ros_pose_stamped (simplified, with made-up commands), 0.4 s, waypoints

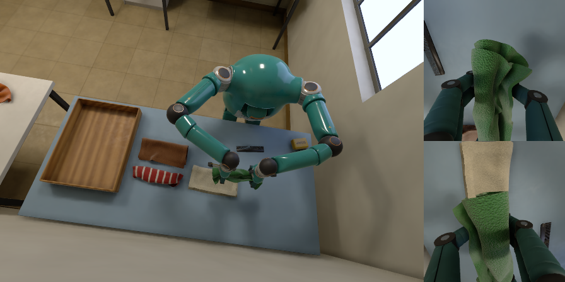R 519 -150 141, 0 0 -100, -100 0 0, 8, tips 0 -26 145, 12 -1 146, -12 0 146. L 521 3 141, 0 -1 -100, 100 -1 0, 17, tips 0 16 144, 12 -18 146, -12 -18 146. Base. Camera 757 -272 1117, -38 4 -92, -13 99 10
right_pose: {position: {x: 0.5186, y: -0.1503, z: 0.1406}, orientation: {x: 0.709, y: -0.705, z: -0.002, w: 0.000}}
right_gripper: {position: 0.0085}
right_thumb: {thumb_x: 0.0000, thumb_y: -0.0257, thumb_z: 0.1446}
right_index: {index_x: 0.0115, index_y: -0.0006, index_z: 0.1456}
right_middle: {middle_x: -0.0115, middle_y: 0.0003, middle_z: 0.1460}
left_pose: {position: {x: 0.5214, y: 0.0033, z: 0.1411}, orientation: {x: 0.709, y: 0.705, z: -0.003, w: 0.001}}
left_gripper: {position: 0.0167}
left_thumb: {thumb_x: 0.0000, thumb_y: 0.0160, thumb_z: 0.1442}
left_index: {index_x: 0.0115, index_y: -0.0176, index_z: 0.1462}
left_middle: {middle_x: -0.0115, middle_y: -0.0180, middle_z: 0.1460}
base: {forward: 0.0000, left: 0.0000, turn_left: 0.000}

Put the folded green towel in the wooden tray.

right_pose: {position: {x: 0.5186, y: -0.1761, z: 0.1411}, orientation: {x: 0.709, y: -0.705, z: -0.001, w: 0.002}}
right_gripper: {position: 0.0000}
right_thumb: {thumb_x: 0.0000, thumb_y: -0.0123, thumb_z: 0.1406}
right_index: {index_x: 0.0115, index_y: -0.0099, index_z: 0.1414}
right_middle: {middle_x: -0.0115, middle_y: -0.0102, middle_z: 0.1407}
left_pose: {position: {x: 0.5204, y: -0.0226, z: 0.1428}, orientation: {x: 0.709, y: 0.705, z: -0.004, w: 0.003}}
left_gripper: {position: 0.0020}
left_thumb: {thumb_x: 0.0000, thumb_y: 0.0043, thumb_z: 0.1399}
left_index: {index_x: 0.0115, index_y: -0.0069, index_z: 0.1428}
left_middle: {middle_x: -0.0115, middle_y: -0.0074, middle_z: 0.1427}
base: {forward: 0.0000, left: -0.0021, turn_left: 0.000}
